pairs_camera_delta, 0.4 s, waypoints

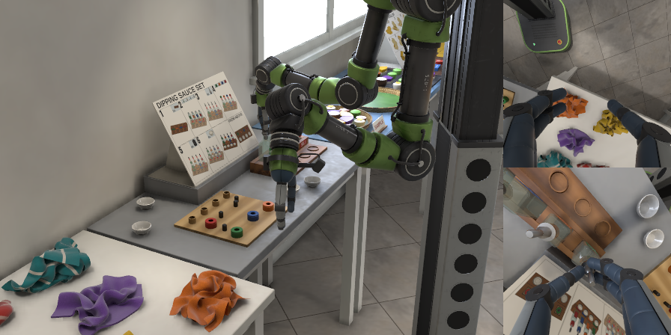R 50 -134 2332, 7 94 33, 34 28 -90, 4, tips 0 -11 145, 12 9 146, -12 11 146. L 68 99 1406, 2 92 40, -17 40 -90, 59, tips 0 38 145, 12 -38 146, -12 -38 146. Base. Camera 968, -1 -92 -40

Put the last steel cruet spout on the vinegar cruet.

R: position x=+0 y=+0 z=+0 grip=+10 thumb thumb_x=+0 thumb_y=-6 thumb_z=+0 index index_x=+0 index_y=+6 index_z=+0 middle middle_x=+0 middle_y=+6 middle_z=+0 | L: position x=+0 y=+0 z=+0 grip=+1 thumb thumb_x=+0 thumb_y=+0 thumb_z=+0 index index_x=+0 index_y=+0 index_z=+0 middle middle_x=+0 middle_y=+0 middle_z=+0 | base forward=+0 left=+0 turn_left=+0.0
